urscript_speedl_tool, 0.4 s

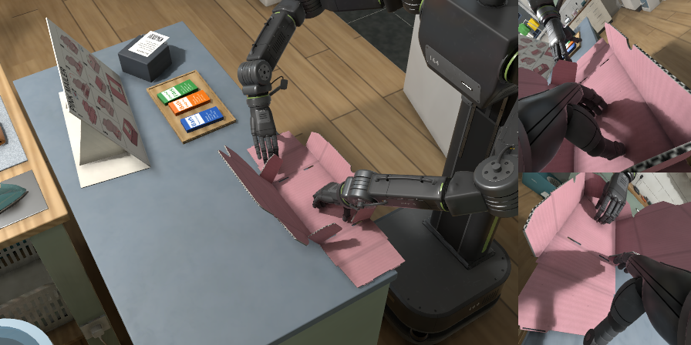R -30 1196 1161, -1 100 0, 20 1 -98, 81, tips 12 -31 89, 18 111 89, 3 111 91, -11 111 88, -26 106 69. L 132 1215 949, -1 100 0, 63 0 -77, 55, tips 13 -5 104, 18 -74 105, 3 -71 105, -10 -74 102, -23 -75 91. Base. Camera 2089, -4 75 66, 100 5 0

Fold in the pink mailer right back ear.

speedl(in_tool([0.100, 0.095, 0.009, 0.00, 0.00, 0.57]), a=5) # right
rq_move(0) # right
set_thumb([0.000, 0.000, 0.000]) # right
set_index([0.003, 0.001, -0.001]) # right
set_middle([0.000, 0.000, 0.000]) # right
set_ring([0.000, 0.000, 0.000]) # right
set_little([0.000, 0.000, 0.000]) # right
speedl(in_tool([0.000, 0.000, 0.000, 0.00, 0.00, 0.00]), a=5) # left
rq_move(69) # left
set_thumb([0.000, -0.002, 0.000]) # left
set_index([0.000, 0.000, 0.000]) # left
set_middle([0.002, -0.003, -0.002]) # left
set_ring([0.000, 0.000, 0.000]) # left
set_little([0.000, 0.000, 0.000]) # left
set_base([0.000, 0.000, 0.000])
